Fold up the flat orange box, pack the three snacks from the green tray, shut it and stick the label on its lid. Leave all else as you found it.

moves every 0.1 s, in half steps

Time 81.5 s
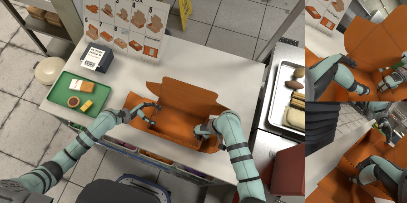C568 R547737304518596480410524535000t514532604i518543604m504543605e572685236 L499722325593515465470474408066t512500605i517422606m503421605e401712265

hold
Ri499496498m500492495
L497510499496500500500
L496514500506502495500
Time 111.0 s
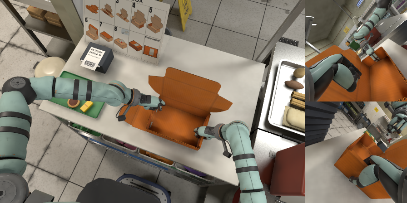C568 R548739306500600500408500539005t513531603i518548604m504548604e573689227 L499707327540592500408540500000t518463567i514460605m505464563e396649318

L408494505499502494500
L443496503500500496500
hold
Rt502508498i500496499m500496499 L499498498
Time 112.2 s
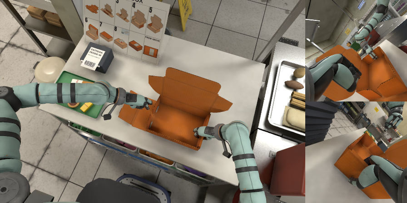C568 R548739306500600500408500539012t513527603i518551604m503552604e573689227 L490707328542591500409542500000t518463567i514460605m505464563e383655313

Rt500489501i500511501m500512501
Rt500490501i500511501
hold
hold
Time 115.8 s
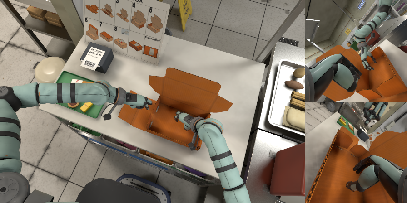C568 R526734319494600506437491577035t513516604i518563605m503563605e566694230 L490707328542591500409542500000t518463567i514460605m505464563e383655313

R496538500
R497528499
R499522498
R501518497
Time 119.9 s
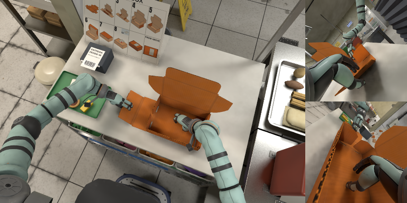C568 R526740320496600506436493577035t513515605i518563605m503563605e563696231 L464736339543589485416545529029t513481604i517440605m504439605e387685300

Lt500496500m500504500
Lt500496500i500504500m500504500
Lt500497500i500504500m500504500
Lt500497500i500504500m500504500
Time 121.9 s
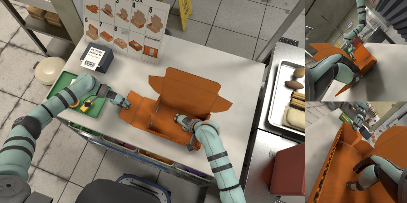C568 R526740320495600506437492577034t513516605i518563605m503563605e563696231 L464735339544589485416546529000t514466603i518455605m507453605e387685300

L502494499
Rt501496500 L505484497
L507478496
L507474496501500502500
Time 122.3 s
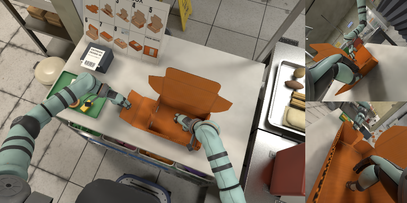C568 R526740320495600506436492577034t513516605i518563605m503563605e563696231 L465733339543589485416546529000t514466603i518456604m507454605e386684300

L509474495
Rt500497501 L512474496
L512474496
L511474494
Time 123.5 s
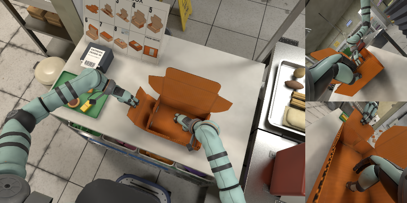C568 R526740320495600506437493577035t513515604i518563605m503563605e563696231 L475717334539591486414541530000t513464602i518455604m503454605e384678304

L536468488507500517500e515462528
L538472487507498519500e518458531
Rt500498501 L540474486508500523500
L544478484508500525500
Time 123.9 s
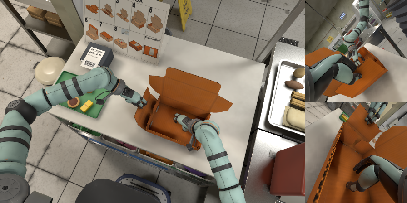C568 R526740320495600506437493577035t512515604i518563605m503563605e563696231 L483713332525597492409526532000t513464602i518455604m503455605e389670311

L545482483509500527500
L545486483511500530500
L545490483509500531500
L542490485510500528500
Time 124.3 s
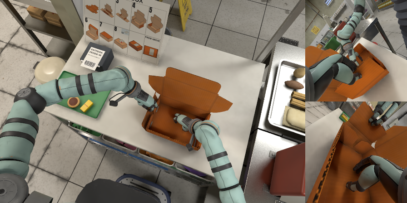C568 R526740320496600506437493577035t513515604i518563605m503563605e563696231 L492711328503600499406503533000t513464602i518455604m502455605e401660317

L527492491507500517500
hold
Rt500498501
hold
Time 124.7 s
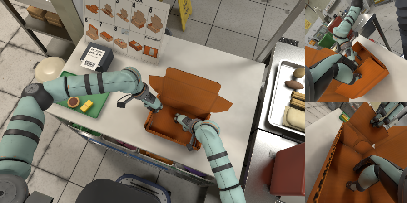C568 R526740320495600506437493577034t513516604i518563605m503563605e563696231 L495711327495600502406495533000t513464602i518455604m502455605e406658318

hold
L503496501t503484493i499513494m501508496
Lt500498500i500501500m500501500
Lt500501500i500499500m500499500
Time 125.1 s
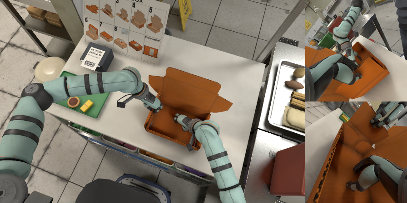C568 R526740320495600506437493577035t513516605i518563605m503563605e563696231 L495711327495600502406495533000t513465603i518455605m502454605e406658318

Lt500501500i499499500m500498500
Lt500501499i499498499m500498499
Rt500497501 Lt500501499i500498499m500498499
Lt500508500i500491500m500492500
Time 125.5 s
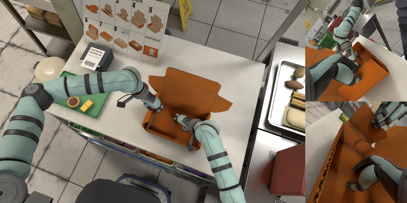C568 R526740320495600506437493577034t513516605i518563605m503563605e563696231 L495710327495600502406495533003t513468603i517453604m502452605e406658318

Lt500516501i500488501m501488500
Lt500517501i500489501
Lt500514500m501494500
Lt500509500
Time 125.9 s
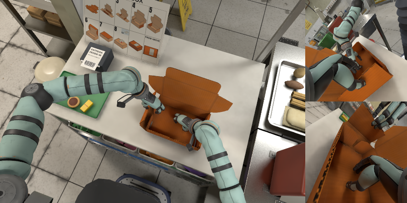C568 R526740320495600506437493577034t513516605i518563605m503563605e563696231 L495710327495600502406495533033t513485604i518440605m503440605e406658318

hold
Lt500501500
Lt501498500
Lt501496501
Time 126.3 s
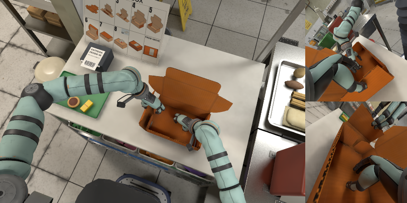C568 R526740320495600506437493577034t513516605i518563605m503563605e563696231 L495710327495600502406495533038t512490604i518440605m503440605e406658318

Rt500497500 Lt501495501
Lt500495501
Lt500495500
Lt500495500
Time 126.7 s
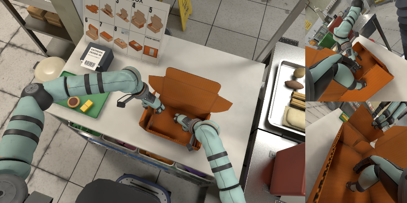C568 R526740320495600506437493577035t513515604i518563605m503563605e563696231 L495710327495600502406495533033t513485605i518440605m503440605e406658318

L504500500
Lt500496500
hold
hold
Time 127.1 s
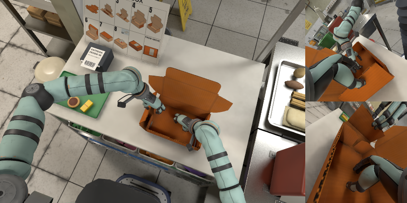C568 R526740320495600506437492577035t513515604i518563605m503563605e563696231 L495711327495600502406495533030t513482605i518440605m503439605e407658318

hold
L481496507496500488500t500503499i500496500m500496500
Rt501498501 L461494516492500475500t499510499i500491500m500490500
L452494520488500468500t500516499i500486500m500486500
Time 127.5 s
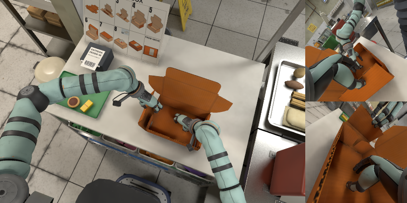C568 R526740320495600506437492577034t513516604i518563605m503563605e563696231 L492710329504600499406505533037t513485604i518436605m503435605e400661316

L451494519488500468500t500515500i500486500m500486500
Rt500498502 L448492521490498467500m500491500
L444490522491500469500
L437484526489500470500
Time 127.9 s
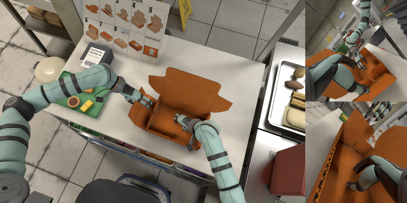C568 R526740320495600506437492577034t513516605i518563605m503563605e563696231 L481708333528595491410530531065t513499604i518422605m503422605e386668310

L429484528489500470500
L422500532492500480500
L419518535495500491500
Rt501498500 L417528536498500496500
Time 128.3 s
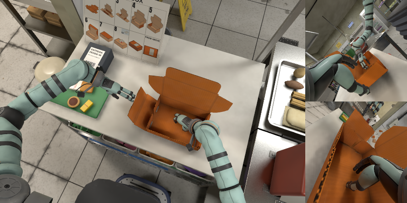C568 R525740320496600506436493577034t512516605i518563605m503563605e563696231 L464708339543589486416545529066t513500604i518422605m503422605e377673304

L425526533498500496500e488520481
Rt501498500 L455516521e498518488
L486506507e501508497
hold
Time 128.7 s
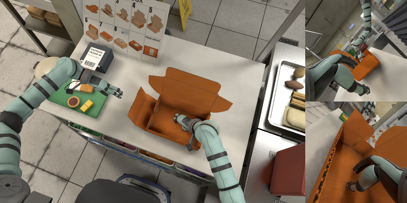C568 R525740320496600506436493577035t512515604i518563605m503563605e563696231 L453712344545588485417547529066t513500604i518422605m503422605e375676301

hold
hold
hold
L506534499499500498500e519526493
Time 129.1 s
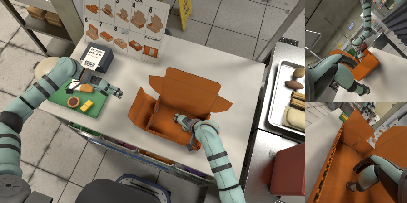C568 R526740320496600506436493577035t512516604i518563605m503563605e563697231 L453713344545588485416547529066t513500604i518422605m503422605e375676301

Rt501498501 L512568496497500495500e535550484
L519564493498500492500e536546486
L527544491497500490500
L536524488496500488500
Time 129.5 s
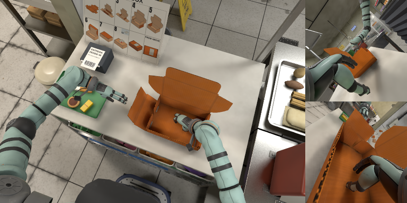C568 R526740320496600506436493577035t513515604i518563605m503563605e563696231 L458725342551584482420554527066t513500604i518422605m503422605e383685298

L542512485496500488500
L542502485494500485500e533534485
L542496485493500481500e537538481
Rt501499501 L542492485493500479500e537534481
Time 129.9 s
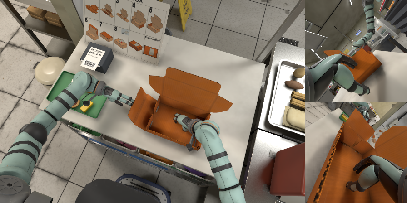C568 R526740320496600506436493577035t513516604i518563605m503563605e563696231 L467726339561576479428565525066t513500604i518422605m503422605e390692296

L542486485493500479500e532524483
L540486486493498481500e532522483
L540486486493500483500e536522483
L542488485496500484500
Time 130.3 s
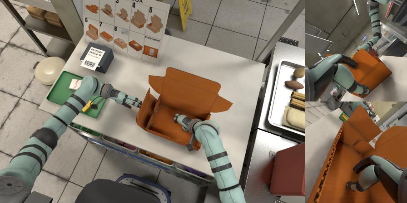C568 R526740320495600506436492577034t513516604i518563605m503563605e563696231 L475723336570567476437574522065t513500604i518422605m503422605e398697292

L544490484494500485500
L544492484495500487500
L544494484496500488500e539516484
L544498484e539516484
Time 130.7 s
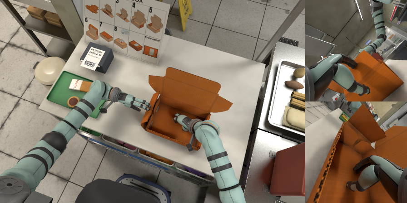C568 R526740320496600506436493577034t513516604i518563605m503563605e563696231 L486721331577558473446582519065t513500604i518422605m503422605e405700290

L545502483e530510489
Rt502498501 L544502484e523506492
L539502484e519504493
L532504488504500512500
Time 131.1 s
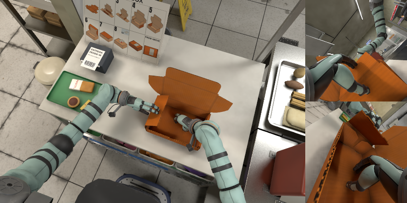C568 R526740320495600506436492577034t513516604i518563605m503563605e563696231 L495722328577559473445581519066t513500604i518422605m503422605e411702288

L523504492508498523500
L515502494510498528500
L512502496512500532500
Rt501497501 L512504496513500534500
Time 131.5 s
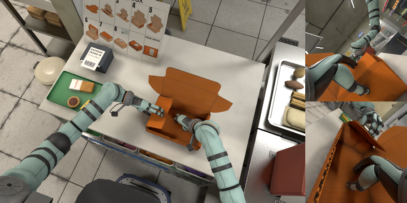C568 R526740320495600506436492577034t513516604i518563605m503563605e563696231 L497723327561576479428565525066t513500604i518422605m503421605e409700289

L512506496511500535500
L512506498510500533500m500501501
L512508498510500533500
L512508496511500535500
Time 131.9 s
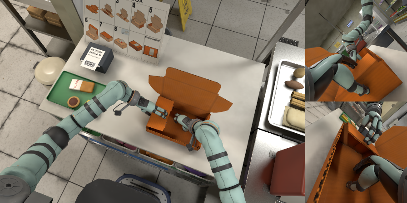C568 R526740320495600506436492577034t513516604i518563605m503563605e563696231 L499726326540591487414542529066t513500604i518422605m503422606e408696294

L512510496511500535500
L512510496510502533500
L510508497511500530500
L504504500507500519500
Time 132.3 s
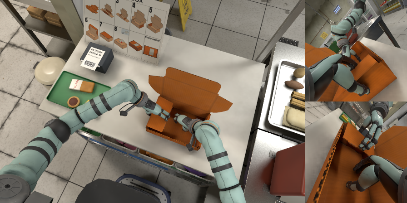C568 R526740320495600506436492577034t513516604i518563605m503563605e563696231 L501728326518598494407519532065t513500604i518422605m503422606e411691299

L501500502502500508500m500500499
hold
hold
hold
hold
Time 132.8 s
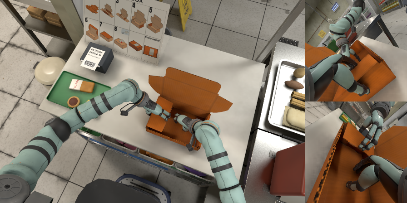C568 R526740320495600506436492577034t513516604i518563605m503563605e563696231 L500728326516599494407517532066t513500604i518422605m503421605e411690300

Rt501496501 L501500502
L501502502
Lm500501501
hold
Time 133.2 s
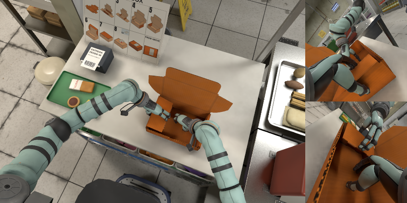C568 R526740320495600506436492577034t513516605i518563605m503563605e563696231 L500729326516599494407517532066t513500604i518422605m503422605e411690300

hold
hold
Rt500496500 L496502500503500505500t500494500i500505500m500500499
L493506499504500512500i500510500m500500499
L493508499506500515500t500494500i500505500
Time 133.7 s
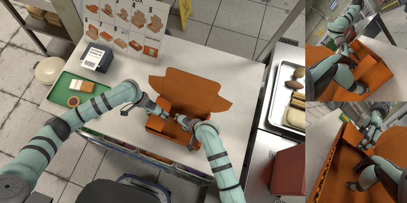C568 R526740320495600506436492577035t513516604i518563605m503563605e563696231 L499729326512599496406513532061t513497604i518425605m503422605e411690301

L495508498506500515500t500501500i500505500m500499500
L495508498506500515500t501492500m500503500
L495508498505500513500
L496506500503500510500i500504500m500504500
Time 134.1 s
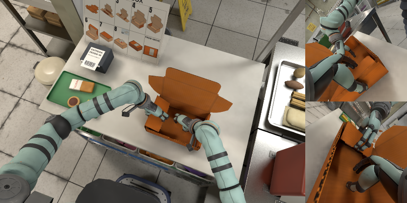C568 R526740320495600506437492577035t513516604i518563605m503563605e563696231 L498731326502600500405502532054t513491604i517426605m503423605e412688302

Rt500497502 Li500505500
Li501506500
L497500499t500498500
hold
L497502499
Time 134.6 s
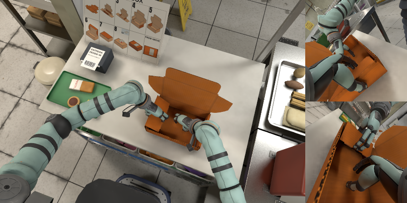C568 R526740320495600506437492577034t513516605i518563605m503563605e563696231 L498731326500600501405500532052t513490604i517427605m503424605e412688303

L494506501
L492510502
L490512503t500498500i500504500
Rt499496501 L488510504
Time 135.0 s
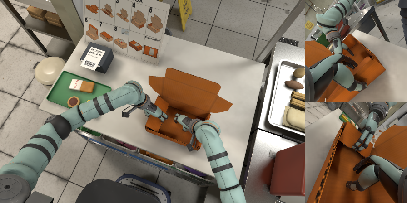C568 R526740320495600506437492577034t513517605i518563605m503563605e563696231 L497733326500600500405500532051t513488604i517426605m503424605e412688302

L488510504
R498498501500500500500 L502496499t500496500i500508500m500505500
hold
Rt500496500 Lt500496500i500507500m500504500
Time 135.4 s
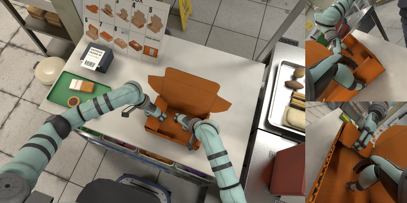C568 R526740320496600505437493577036t513514605i518563605m503563605e563696231 L497734326500600500405499532044t513486604i517431605m503428605e412688302

Rt500500499 Lt500495499i500506500m500504500
hold
R500502496 L496504500t500493499i500506500m500503500
R499512494504500503500 L487522500t501492499i500506500m500503500
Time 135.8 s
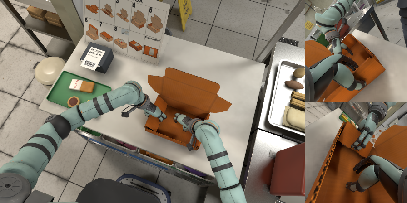C568 R526740320495600506437493577036t513514604i518563605m503563605e563696231 L496734326500600500405500532039t513484604i517433605m503431605e411689302

R500518491t500501500 L480532501499500498500t501491499i500508499m500504500
R501520493 L487522500t500495500
Rt501499501 L494512501t500499500i501505500
hold
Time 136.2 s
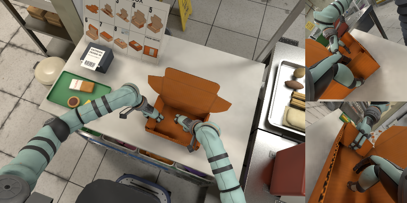C568 R526740319495600507437492577033t511517603i518563605m503563605e563697230 L494738326501600500405501532029t513477604i517436605m503434605e410690300

Rt502497502 Lt500499500i500505500
Lm500502500
Rt502496502 Lt500497499i500506499
Lt500494499i500510499m500505500
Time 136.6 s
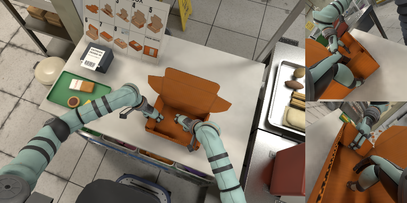C568 R526740319495600507437492577033t512517604i518563605m503563605e563696230 L494738326501600500405501532028t513477603i517437605m503435605e410690300

Lt500493498m500505499
Rt502495501 Lt501492498i500510498m500505499
Lt501491498i500511498m500505499
R498520496 Lt501490497m500505499
